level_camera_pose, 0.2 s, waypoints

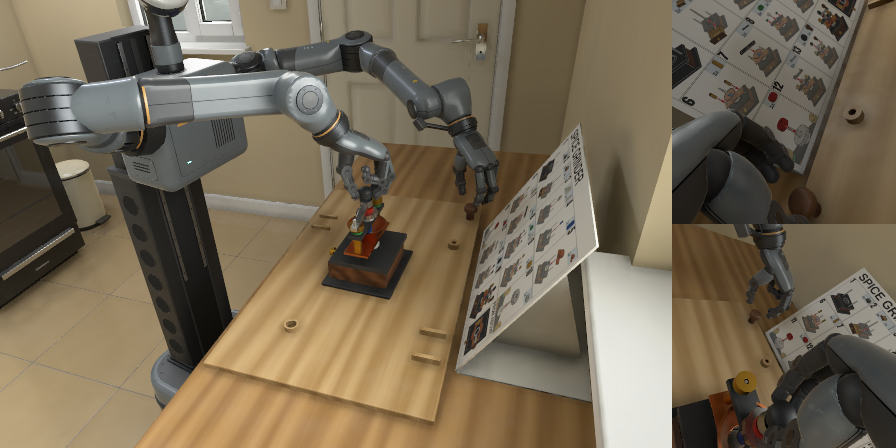R 24 420 805, -1 100 0, 96 1 28, 19, tips 16 29 123, 25 66 124, 6 65 124, -13 41 61. L 267 535 977, 0 100 0, -48 0 88, 41, tips 16 -18 124, 26 -76 125, 6 -76 125, -13 -40 66. Base. Camera 610, -3 52 85, 100 7 0
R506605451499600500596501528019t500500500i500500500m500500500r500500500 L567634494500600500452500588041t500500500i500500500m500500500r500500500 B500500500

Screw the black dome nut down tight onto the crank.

R506605452499600500599501490005t502513496i499494498m500491497r500501497 L567634494500600500452500588042
